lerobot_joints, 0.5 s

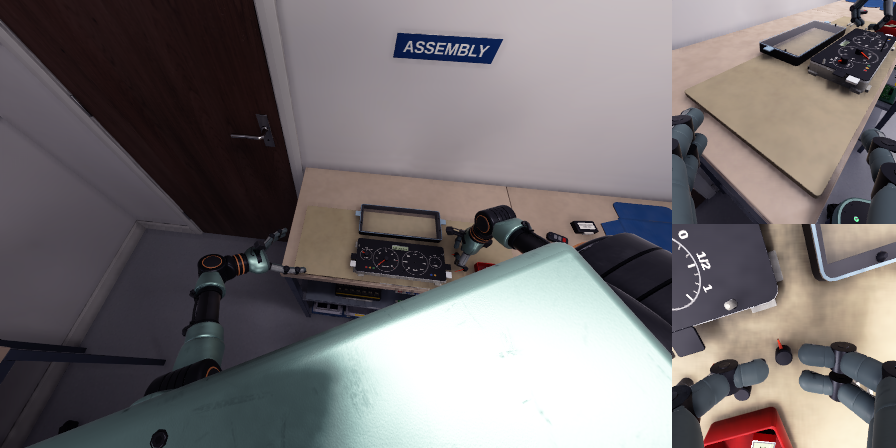R joints -22 47 84 48 -62 37, 299 -530 30, 4 -3 -100, 75 -66 5, 22, tips 0 -20 130, 12 18 130, -12 19 130. L joints 11 -4 57 66 -71 -16, 478 -5 78, 15 -89 -42, -99 -16 0, 126, tips 0 75 145, 12 -74 147, -12 -74 147. Torso joints 933. Base. Head -20 60. Camera 115 -25 828, 47 -17 -87, -34 -94 0
{"right_j1.pos": -21.8, "right_j2.pos": 47.5, "right_j3.pos": 83.7, "right_j4.pos": 47.5, "right_j5.pos": -61.7, "right_j6.pos": 36.9, "right_grip.pos": 17, "right_thumb_x.pos": 0.0, "right_thumb_y.pos": -20.1, "right_thumb_z.pos": 129.6, "right_index_x.pos": 11.5, "right_index_y.pos": 18.5, "right_index_z.pos": 130.3, "right_middle_x.pos": -11.5, "right_middle_y.pos": 18.7, "right_middle_z.pos": 130.5, "left_j1.pos": 11.1, "left_j2.pos": -3.6, "left_j3.pos": 56.7, "left_j4.pos": 66.1, "left_j5.pos": -70.9, "left_j6.pos": -16.3, "left_grip.pos": 100, "left_thumb_x.pos": 0.0, "left_thumb_y.pos": 74.9, "left_thumb_z.pos": 145.2, "left_index_x.pos": 11.5, "left_index_y.pos": -74.1, "left_index_z.pos": 146.5, "left_middle_x.pos": -11.5, "left_middle_y.pos": -74.1, "left_middle_z.pos": 146.5, "t1.pos": 933.2, "forward.pos": 0.0, "left.pos": 0.0, "turn_left.pos": 0.0, "pan.pos": -20.1, "tilt.pos": 59.9}

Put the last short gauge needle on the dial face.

{"right_j1.pos": -20.5, "right_j2.pos": 45.4, "right_j3.pos": 81.3, "right_j4.pos": 46.2, "right_j5.pos": -61.2, "right_j6.pos": 35.1, "right_grip.pos": 9, "right_thumb_x.pos": 0.0, "right_thumb_y.pos": -15.1, "right_thumb_z.pos": 129.6, "right_index_x.pos": 11.5, "right_index_y.pos": 13.5, "right_index_z.pos": 130.3, "right_middle_x.pos": -11.5, "right_middle_y.pos": 13.7, "right_middle_z.pos": 130.5, "left_j1.pos": 11.2, "left_j2.pos": -3.6, "left_j3.pos": 56.7, "left_j4.pos": 66.1, "left_j5.pos": -70.9, "left_j6.pos": -16.4, "left_grip.pos": 100, "left_thumb_x.pos": 0.0, "left_thumb_y.pos": 75.2, "left_thumb_z.pos": 145.1, "left_index_x.pos": 11.5, "left_index_y.pos": -74.1, "left_index_z.pos": 146.5, "left_middle_x.pos": -11.5, "left_middle_y.pos": -74.1, "left_middle_z.pos": 146.5, "t1.pos": 933.2, "forward.pos": 0.3, "left.pos": 0.0, "turn_left.pos": 0.0, "pan.pos": -20.0, "tilt.pos": 59.9}
